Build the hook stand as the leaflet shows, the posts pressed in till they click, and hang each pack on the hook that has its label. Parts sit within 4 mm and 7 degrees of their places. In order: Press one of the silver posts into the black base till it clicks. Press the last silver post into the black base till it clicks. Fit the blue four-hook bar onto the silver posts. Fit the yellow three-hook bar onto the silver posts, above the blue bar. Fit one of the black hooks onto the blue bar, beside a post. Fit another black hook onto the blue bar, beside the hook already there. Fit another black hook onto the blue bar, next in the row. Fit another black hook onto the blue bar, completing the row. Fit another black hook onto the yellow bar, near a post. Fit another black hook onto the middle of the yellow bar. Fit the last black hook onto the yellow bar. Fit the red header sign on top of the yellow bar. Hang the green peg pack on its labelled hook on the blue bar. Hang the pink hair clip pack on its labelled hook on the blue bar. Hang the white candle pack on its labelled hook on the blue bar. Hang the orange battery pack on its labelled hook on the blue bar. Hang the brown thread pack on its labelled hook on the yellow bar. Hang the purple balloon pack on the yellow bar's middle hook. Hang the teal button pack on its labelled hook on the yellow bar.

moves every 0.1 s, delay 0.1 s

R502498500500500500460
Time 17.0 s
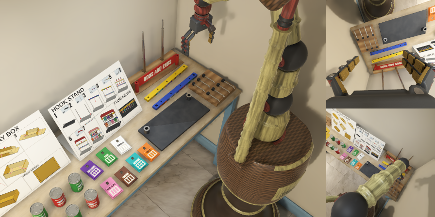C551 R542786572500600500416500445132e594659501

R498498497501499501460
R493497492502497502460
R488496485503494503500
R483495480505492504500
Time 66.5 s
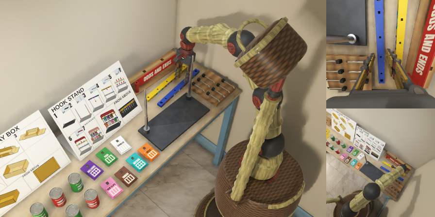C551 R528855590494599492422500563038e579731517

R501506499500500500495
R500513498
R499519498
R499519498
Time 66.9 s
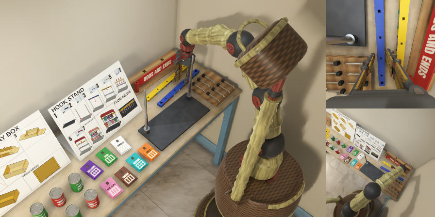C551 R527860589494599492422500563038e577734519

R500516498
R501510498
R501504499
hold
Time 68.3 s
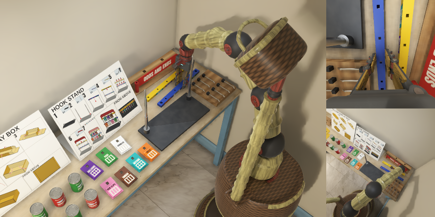C551 R527865589494599492423500563027e576736520

hold
R501497499
R501489499
R500480499
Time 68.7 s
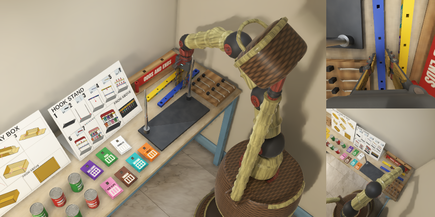C551 R527864589494599492423501563027e577735520

R500470498
R499465495
R495460489
R490456482
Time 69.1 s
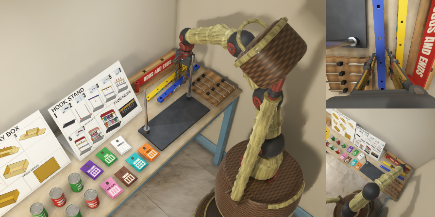C551 R526851587494599492423500563027e579729514

R488454477
R488454476
R487453476
R487453476
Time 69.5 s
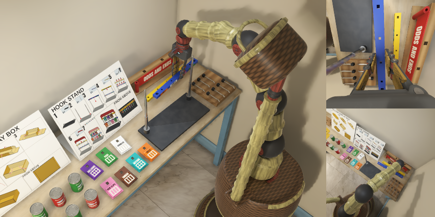C551 R520832577494600493423500563027e581721503

R488454476499501501500
R489454476499502501500
R489454476499503500500
R489453476499504500500
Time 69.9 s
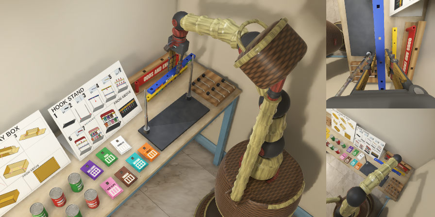C551 R515812567493599492424500565027e584715493

R489454475499504500500
R490454474500503500500
R491455472500502500500
R492457472499502500500
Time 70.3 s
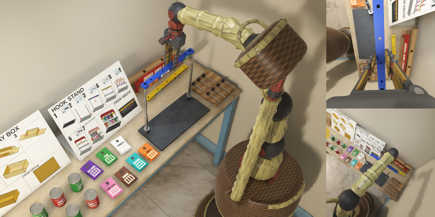C551 R510794556493600493427500569027e587710485

R494462474
R495469478
R497477484
R498484490
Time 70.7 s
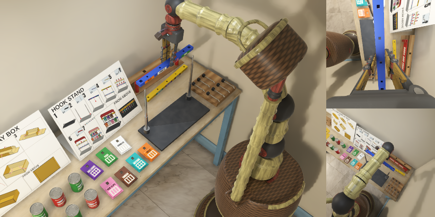C551 R507782547494600493428501570027e589708481

R500491494
hold
hold
hold
hold
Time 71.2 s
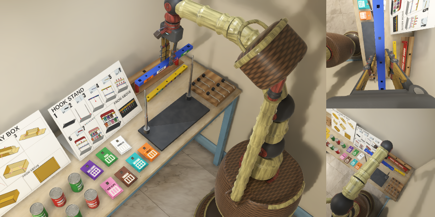C551 R507779545494599492428501570027e590708480

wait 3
R506499496
R511501491
R514502488
R514503488
